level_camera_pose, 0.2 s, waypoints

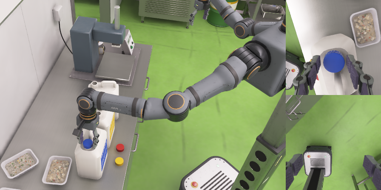R 386 925 1597, 0 100 0, 77 0 64, 106. L -162 1030 769, -4 99 -12, -95 0 32, 51. Camera 1269, 4 70 72, 100 -6 0
R596731649500600500577500564106 L460757442496599488405500532051

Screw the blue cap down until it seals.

L459758442500600493401499484051
